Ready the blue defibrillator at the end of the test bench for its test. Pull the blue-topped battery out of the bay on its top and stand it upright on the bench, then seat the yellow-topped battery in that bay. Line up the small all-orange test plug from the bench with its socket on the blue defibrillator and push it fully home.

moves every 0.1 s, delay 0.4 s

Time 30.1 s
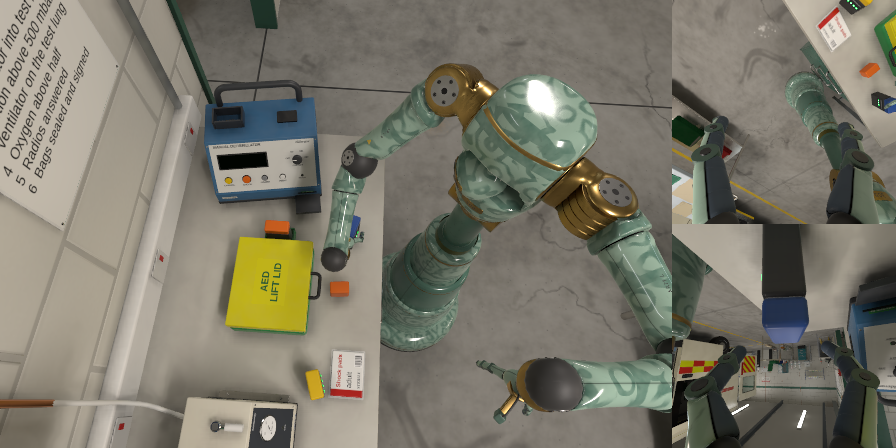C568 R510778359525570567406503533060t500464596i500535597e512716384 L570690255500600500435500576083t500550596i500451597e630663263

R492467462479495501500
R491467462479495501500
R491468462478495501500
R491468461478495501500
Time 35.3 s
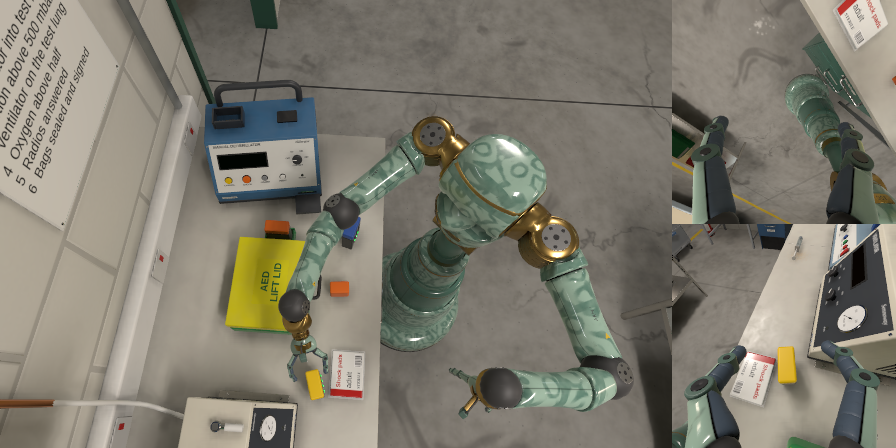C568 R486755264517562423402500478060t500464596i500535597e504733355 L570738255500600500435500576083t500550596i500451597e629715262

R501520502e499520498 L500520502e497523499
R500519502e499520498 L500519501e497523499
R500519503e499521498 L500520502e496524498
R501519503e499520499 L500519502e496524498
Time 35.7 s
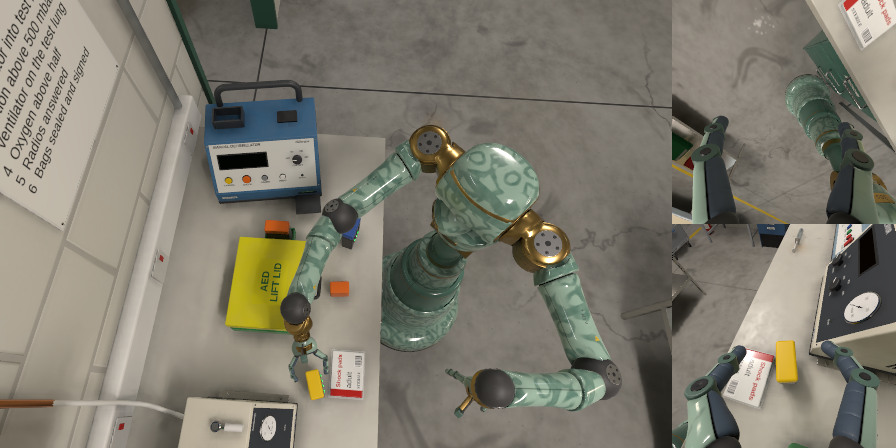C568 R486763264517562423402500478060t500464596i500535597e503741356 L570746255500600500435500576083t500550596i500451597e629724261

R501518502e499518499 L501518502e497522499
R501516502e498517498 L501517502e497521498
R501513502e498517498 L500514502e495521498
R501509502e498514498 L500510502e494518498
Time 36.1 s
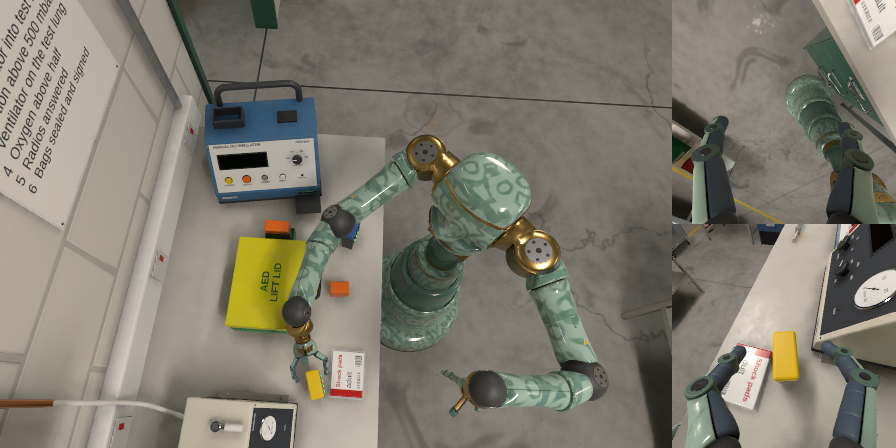C568 R486772264517562423402500478060t500464596i500535597e502750356 L570754255500600500435500576083t500550596i500451597e628734261

R501505502e499508498 L500505501e495512498
Le496506499
hold
hold
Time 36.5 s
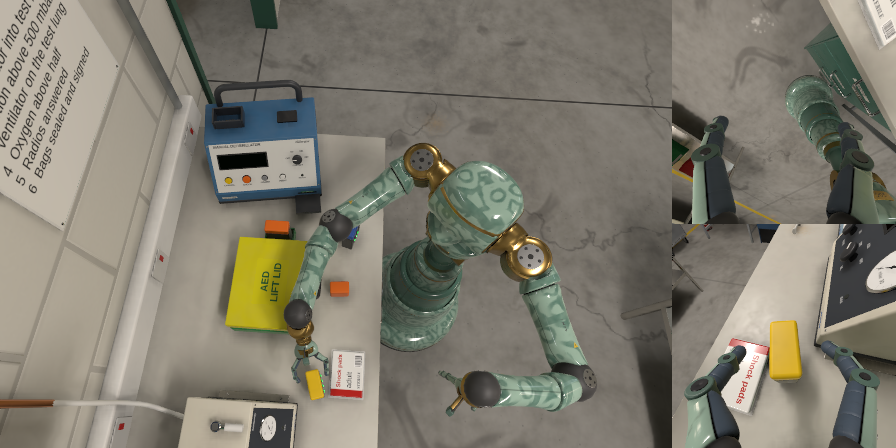C568 R486778264517562423402500478060t500464596i500535597e501757356 L570761255500600500435500576083t500550596i500451597e627743260

hold
R500500502 L500500502
R501503501
R502511497500499500500
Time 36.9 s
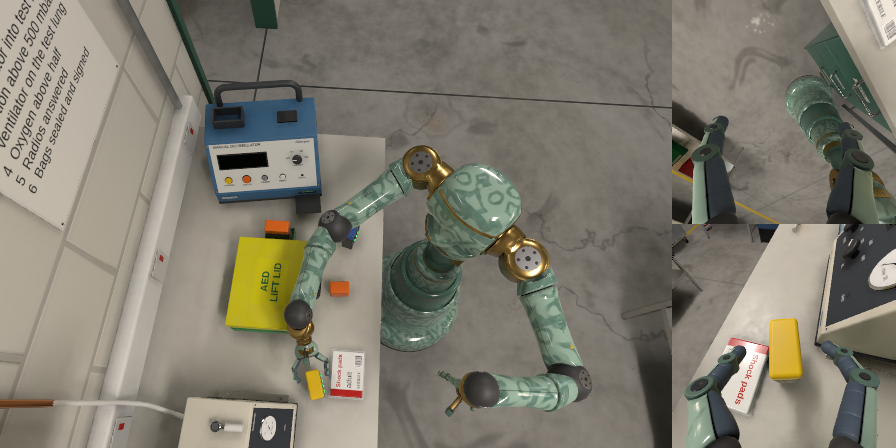C568 R486778264517562423402500478060t500464596i500535597e501758357 L570761255500600500435500576083t500550596i500451597e627744260

R503519494
R503522494
R502520496
R501514499
R501508501
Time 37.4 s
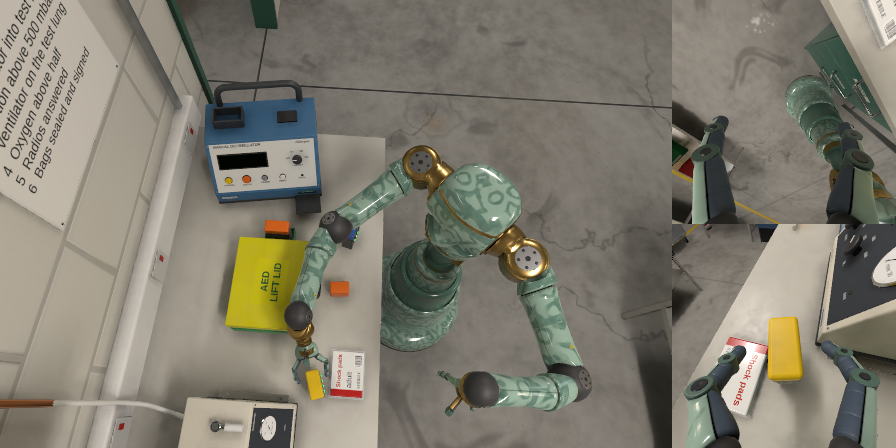C568 R486781263518562423403500477060t500464596i500535597e503759354 L570761255500600500435500576083t500550596i500451597e627744260

hold
hold
hold
hold
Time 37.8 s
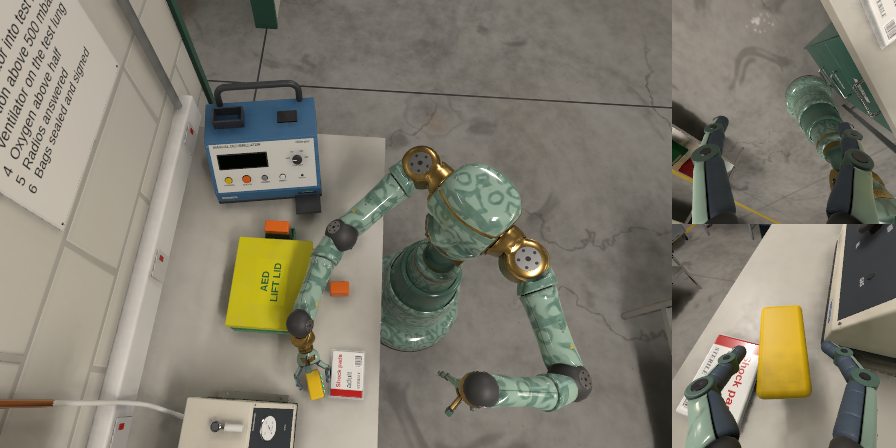C568 R486789260518562423403500477060t500464596i500535597e506761351 L570761255500600500435500576083t500550596i500451597e627744260

R501499503
hold
R502499503
R502498503
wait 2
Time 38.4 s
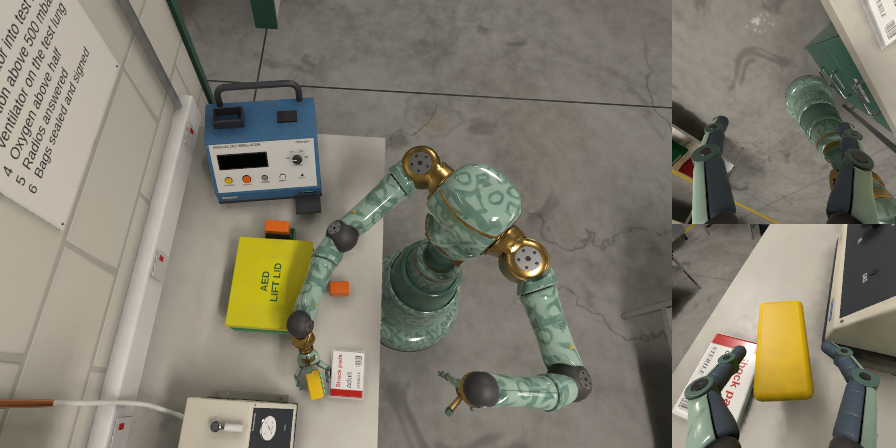C568 R487790261518562423403500477060t500464596i500535597e506761352 L570761255500600500435500576083t500550596i500451597e627744260

Rt500505500i500495500
hold
Ri500495500
Ri500495500
Rt500501500i500495500
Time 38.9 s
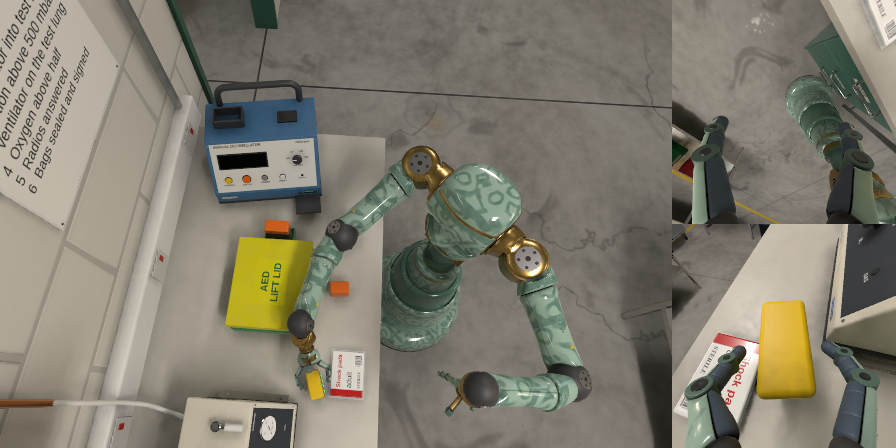C568 R487790261518562423403500477060t500464596i500535597e505761352 L570761255500600500435500576083t500550596i500451597e627744260

Rt500502500i500495500
Rt500503500i500495500
Rt500503500i500495500
Rt500504500i500495500
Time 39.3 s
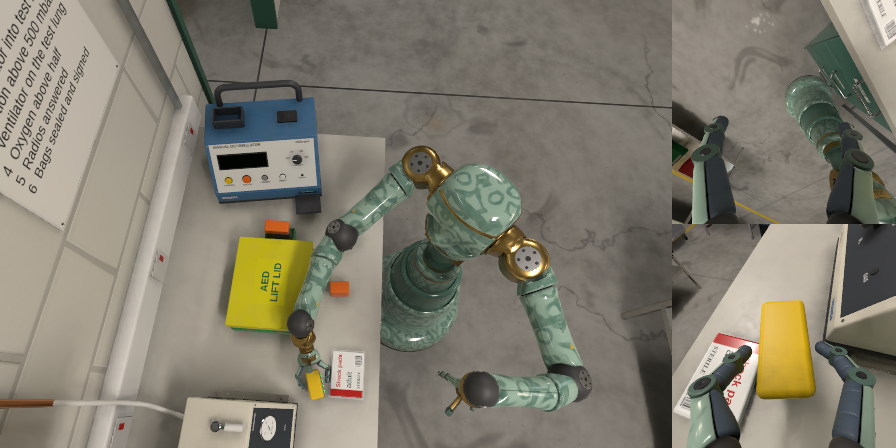C568 R487790261518562423403500477049t500469596i500528597e505761352 L570761255500600500435500576083t500550596i500451597e627744260

Rt500505500i500495500
Rt500505501i500499500
Rt500505501i500501500
Rt500505500i500501500
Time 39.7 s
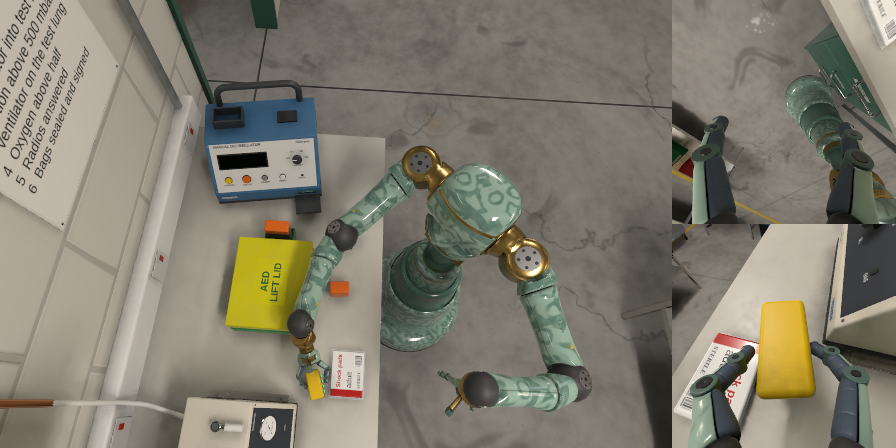C568 R487790261518562423403500477040t500472596i500523597e505761352 L570761255500600500435500576083t500550596i500451597e627744260

Rt500505500
Rt500503499i500497499
Rt500516494i500477492
Rt500527486i500462479
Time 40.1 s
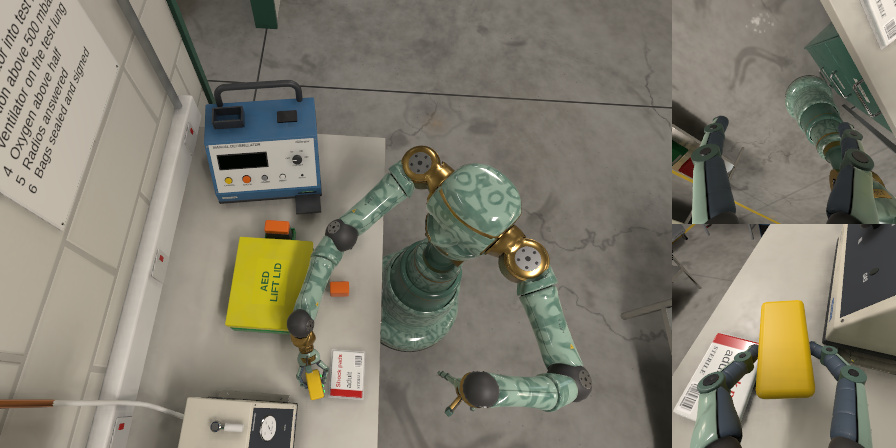C568 R487790261518562423403500477034t500479597i500523597e505761352 L570761255500600500435500576083t500550596i500451597e627744260

Rt500532480i500458469
Rt500531481i500459470
Rt500531481i500458470
Ri500458469
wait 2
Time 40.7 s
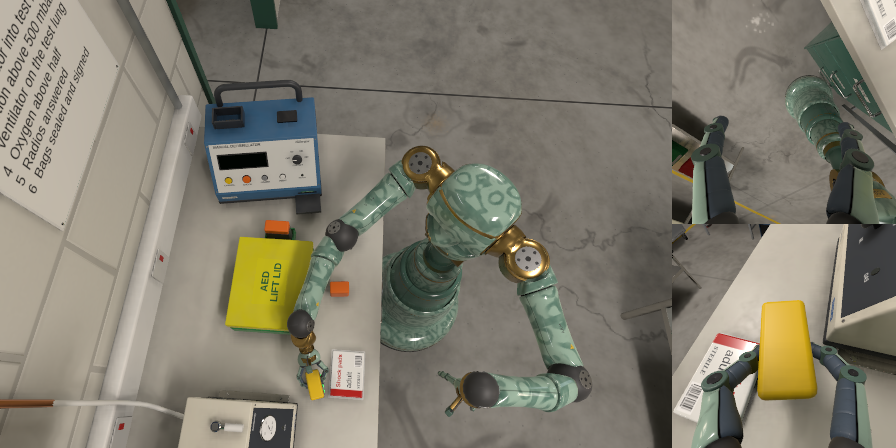C568 R487790261518562423403500477029t500482596i500521596e505762352 L570761255500600500435500576083t500550596i500451597e627744260

R500486504
R499473506
R496461514499504500500 L501499502
R494454523499508500500
R491453531500511500500
R489455534500513500500
